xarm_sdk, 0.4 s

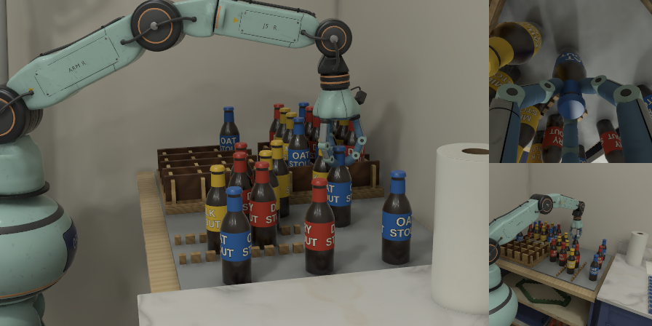R 664 -171 154, 5 -1 -100, 12 -99 2, 20, tips 0 -18 145, 16 10 145, -15 9 145. Base. Camera 226 -1505 511, 17 95 -25, 98 -18 -3
arm.set_servo_cartesian([664.1, -170.9, 154.3, 179.0, -2.9, 6.8])
arm.set_gripper_position(118)
arm.move_thumb(0.0, -18.0, 144.8)
arm.move_index(15.6, 9.6, 144.8)
arm.move_middle(-14.9, 8.8, 145.1)
base.move(0.0, 0.0, 0.0)

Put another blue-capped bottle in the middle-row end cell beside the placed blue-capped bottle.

arm.set_servo_cartesian([663.4, -170.3, 189.6, 178.9, -2.9, 6.8])
arm.set_gripper_position(30)
arm.move_thumb(0.0, 5.7, 130.9)
arm.move_index(-14.3, -8.3, 121.9)
arm.move_middle(15.9, -9.3, 121.2)
base.move(0.0, -0.2, 0.0)
